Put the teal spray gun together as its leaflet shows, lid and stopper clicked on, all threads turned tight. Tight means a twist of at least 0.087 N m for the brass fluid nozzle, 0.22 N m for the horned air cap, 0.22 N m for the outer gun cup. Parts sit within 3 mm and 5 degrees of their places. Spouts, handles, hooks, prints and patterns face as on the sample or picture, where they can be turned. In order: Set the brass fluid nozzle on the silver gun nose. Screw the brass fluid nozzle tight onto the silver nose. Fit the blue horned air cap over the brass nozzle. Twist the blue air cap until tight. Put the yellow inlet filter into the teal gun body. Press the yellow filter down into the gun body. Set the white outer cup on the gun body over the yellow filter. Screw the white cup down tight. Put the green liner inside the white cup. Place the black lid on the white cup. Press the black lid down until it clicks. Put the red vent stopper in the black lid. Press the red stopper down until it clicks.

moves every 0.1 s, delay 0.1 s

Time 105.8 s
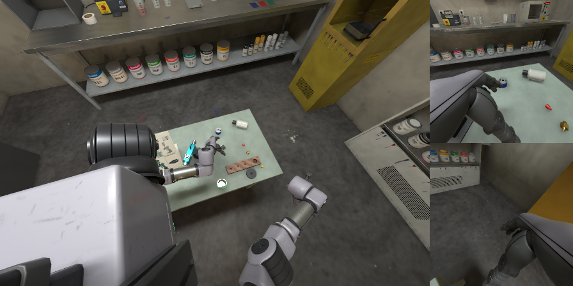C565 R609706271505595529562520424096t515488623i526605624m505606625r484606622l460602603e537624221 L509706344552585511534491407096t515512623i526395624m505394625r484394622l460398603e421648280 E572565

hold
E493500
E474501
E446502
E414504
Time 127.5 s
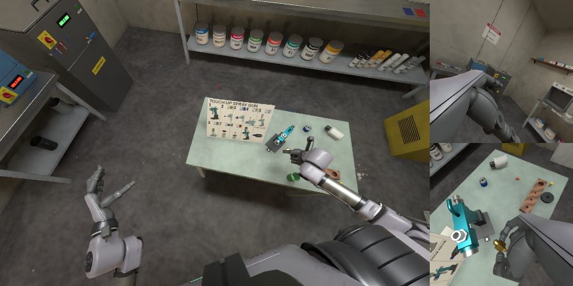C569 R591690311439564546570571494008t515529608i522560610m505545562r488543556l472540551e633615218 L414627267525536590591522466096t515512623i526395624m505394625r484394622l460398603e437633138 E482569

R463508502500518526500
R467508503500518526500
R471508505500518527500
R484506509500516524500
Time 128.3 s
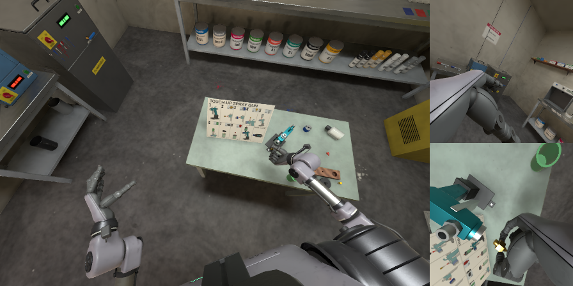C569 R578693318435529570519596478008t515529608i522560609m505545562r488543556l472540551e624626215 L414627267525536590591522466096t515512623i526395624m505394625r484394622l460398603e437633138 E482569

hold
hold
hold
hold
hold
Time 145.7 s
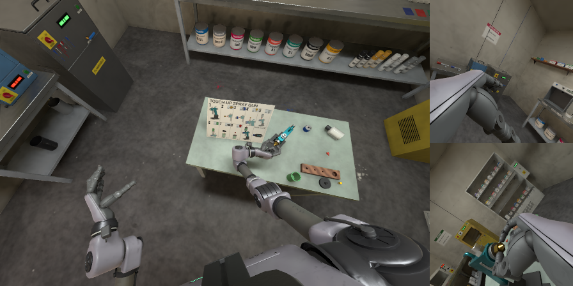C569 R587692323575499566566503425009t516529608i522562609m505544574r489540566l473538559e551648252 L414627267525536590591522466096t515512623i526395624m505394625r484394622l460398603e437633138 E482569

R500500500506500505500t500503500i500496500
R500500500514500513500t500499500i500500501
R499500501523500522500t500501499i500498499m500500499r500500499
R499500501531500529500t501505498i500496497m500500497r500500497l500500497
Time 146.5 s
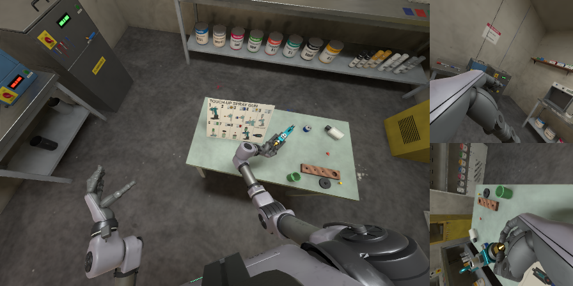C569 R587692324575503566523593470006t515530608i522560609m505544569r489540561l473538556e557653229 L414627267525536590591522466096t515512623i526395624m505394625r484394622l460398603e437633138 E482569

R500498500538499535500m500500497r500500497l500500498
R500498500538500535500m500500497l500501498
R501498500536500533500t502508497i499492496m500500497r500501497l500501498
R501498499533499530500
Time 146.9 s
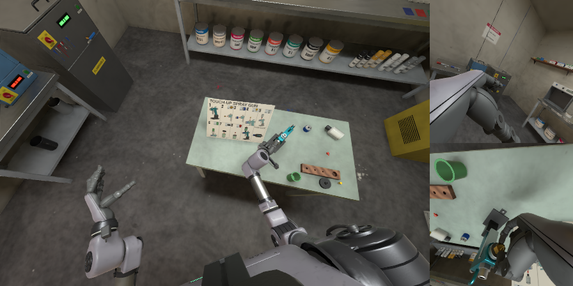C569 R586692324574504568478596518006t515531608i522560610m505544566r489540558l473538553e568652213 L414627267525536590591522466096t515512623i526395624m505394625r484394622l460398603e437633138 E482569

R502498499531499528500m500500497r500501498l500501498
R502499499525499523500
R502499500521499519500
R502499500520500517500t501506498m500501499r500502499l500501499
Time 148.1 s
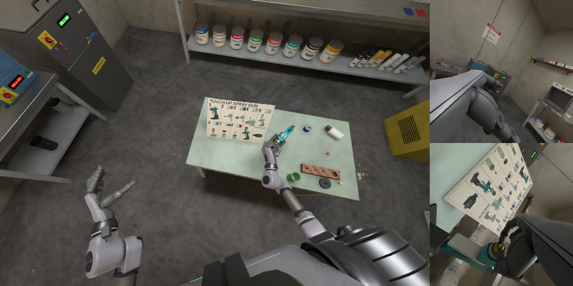C569 R587691323571501570431481570006t515532608i522561610m505545562r488543556l472540551e594646211 L414627267525536590591522466096t515512623i526395624m505394625r484394622l460398603e437633138 E482569

R503501499537500533500
R502501499538500534500
R502502499537500533500
R502501499530500528500
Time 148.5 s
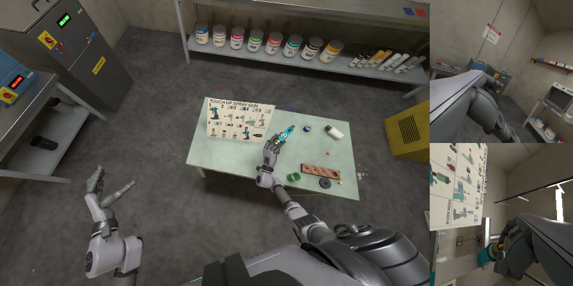C569 R587691323571497570457419540006t515532608i522561610m505545562r488543556l472540551e581651228 L414627267525536590591522466096t515512623i526395624m505394625r484394622l460398603e437633138 E482569

R501501499523501522500
R501501499513501512500
hold
hold
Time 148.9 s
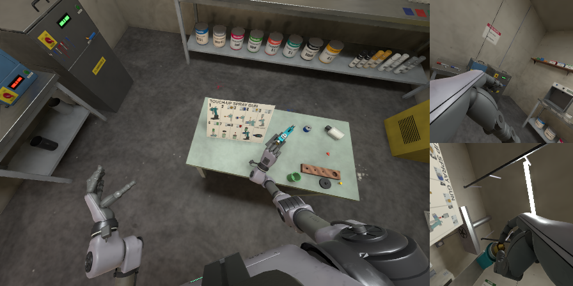C569 R588691323572496570476405520006t515531608i522561610m505545562r488543556l472540551e574651239 L414627267525536590591522466096t515512623i526395624m505394625r484394622l460398603e437633137 E482569

Rt501505498i499493497
Rt500502499i500497499
R501501500500500500500t500499500i500501500
hold
Rt500499500i500501500
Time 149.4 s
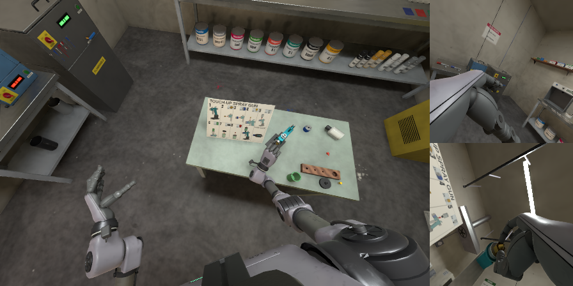C569 R588691323572496569476405519008t515531608i522562610m505545562r488543556l472540551e573651240 L414627267525536590591522466096t515512623i526395624m505394625r484394622l460398603e437633138 E482569

R500500500498500498500t500498500
R500499500491500491500t500497500i500502500
R500499500481500483500t500494500i501507499m500499503r500499502l500499502
R501499500472500475500m500499506r500499505l501498505
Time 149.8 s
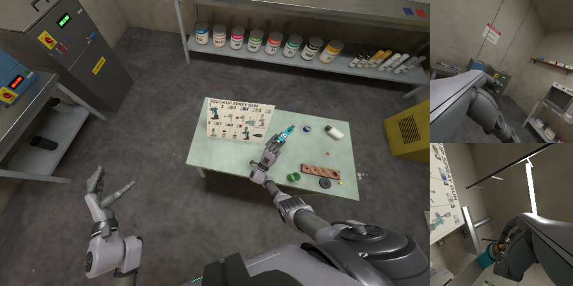C569 R588691323572497569468410529011t515528608i522564610m505545562r488543556l472540551e578652232 L414627267525536590591522466096t515512623i526395624m505394625r484394622l460398603e437633138 E482569

R500499501465500468500i500504499r500499505l501497506
R499499501463499465500i500501500m500500506r500499505l500499505
R498499500462499465500m500500506r500499505l500500504
R498499500465499467500r500499504
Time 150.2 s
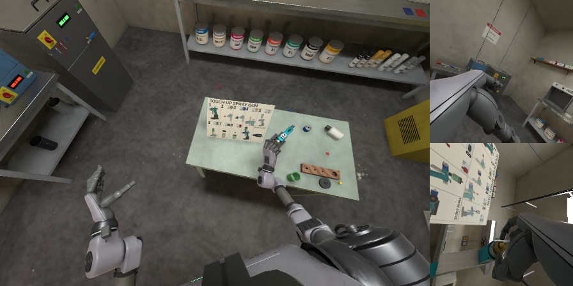C569 R588691323572499570436459565017t515524608i523569609m505544570r488541562l473538557e592647214 L414627267525536590591522466096t515512623i526395624m505394625r484394622l460398603e437632138 E482569

R498499501470498472500m500500503r500499503
R498499501472499475500
R498500500475499477500
R498500500478499479500
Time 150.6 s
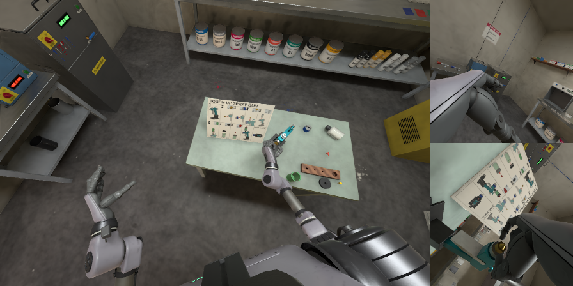C569 R587691323571502570432525568017t515524608i523569609m505544574r489540566l473538559e595645207 L414627267525536590591522466096t515512623i526395624m505394625r484394622l460398603e437633138 E482569

R499499501480500481500
R500500501481500481500
R500501500480501481500
R500501500480501481500
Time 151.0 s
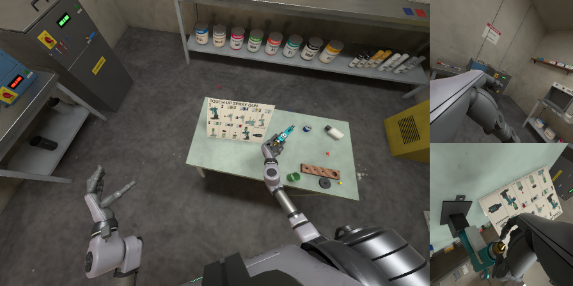C569 R587691324572502570444562555017t515524608i523569609m505544574r489540566l473538559e585648205 L414627267525536590591522466096t515512623i526395624m505394625r484394622l460398603e437633138 E482569

R499501500479500480500
R500501500474501475500
R500502500468501470500
R498502500464501467500
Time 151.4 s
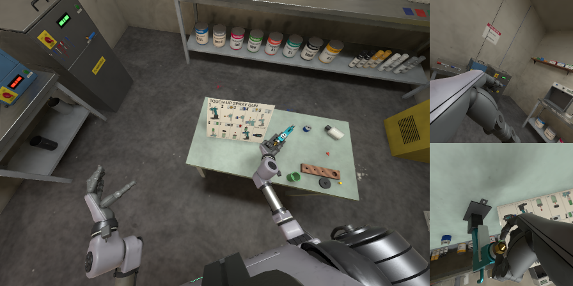C569 R587691324572503569468590531017t515524608i523569609m505544574r489540566l473538559e571652211 L414627267525536590591522466096t515512623i526395624m505394625r484394622l460398603e437633138 E482569

R500502500462501465500
R500501500462501464500
R501500499461502463500
R501500499461502463500
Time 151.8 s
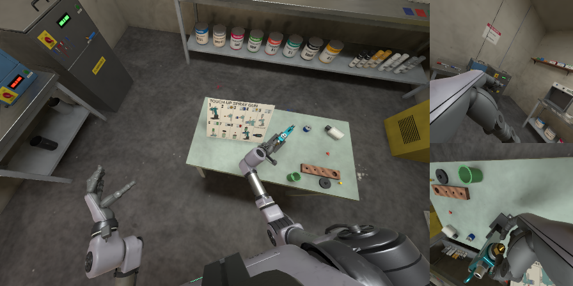C569 R587693324574503567525592469017t515524608i523569609m505544574r489540566l473538559e558653227 L414627267525536590591522466096t515512623i526395624m505394625r484394622l460398603e437633138 E482569

R501500499462501464500
R501500499462501464500
R501500499463501464500
R501499499467501468500
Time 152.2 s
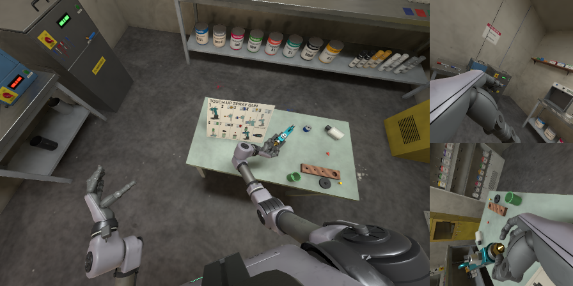C569 R587693323575501566558545432017t515524608i523569609m505544574r489540566l473538559e552651244 L414627267525536590591522466096t515512623i526395624m505394625r484394622l460398603e437633138 E482569

R501499499474500475500
R501500499484500484500
R500500500493500493500
hold
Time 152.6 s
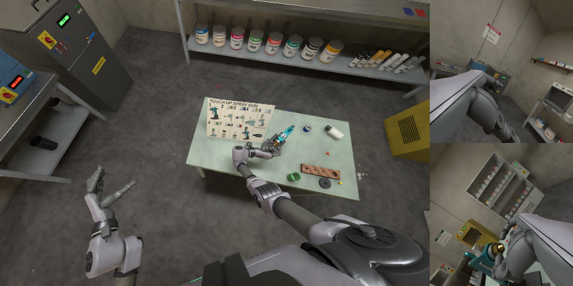C569 R587692323575498566566499425017t515524608i523569609m505544574r489540566l473538559e551648253 L414627267525536590591522466096t515512623i526395624m505394625r484394622l460398603e437633138 E482569

hold
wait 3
R500501500
hold
hold
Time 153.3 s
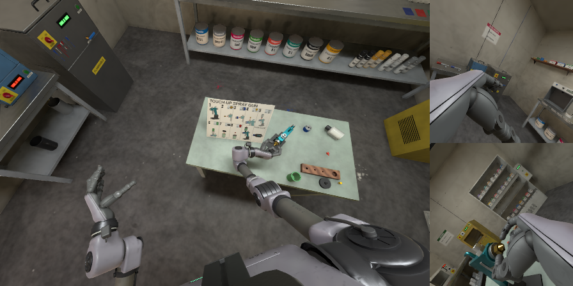C569 R587693323575499566566499425017t515524608i523569609m505544574r489540566l473538559e551648253 L414627267525536590591522466096t515512623i526395624m505394625r484394622l460398603e437633138 E482569

hold
Rt501504500i500496500
Rt501505500i500495500
Rt500504500i499495500
Ri500495500
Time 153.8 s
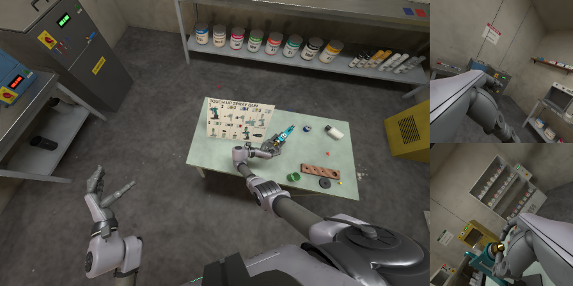C569 R587693323575499566566499425011t516528608i522565609m505544574r489540566l473538559e551648253 L414627267525536590591522466096t515512623i526395624m505394625r484394622l460398603e437633138 E482569

Ri500495500
R500500500502500502500t500501500i499495500
R500500501509500509500t500503500i500499500
R499500501518500517500t500504500i500501500
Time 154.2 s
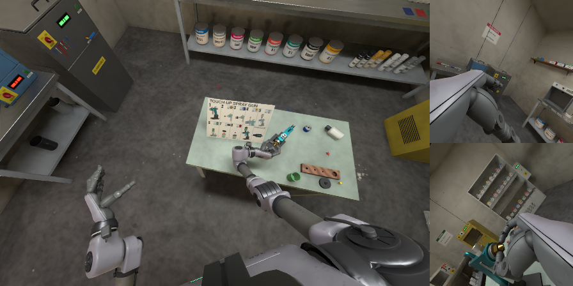C569 R587693323575499566565513425007t515530608i522561610m505544574r489540566l473538559e551649251 L414627267525536590591522466096t515512623i526395624m505394625r484394622l460398603e437633138 E482569

R499500501527500525500t501501500i500497499
R499500501534500532500t501502498i499494497m500500498r500500498l500500498
R499499501537500535500t501505497i499491496m500500497r500500497
R499498501539500536500m500500497l500500497
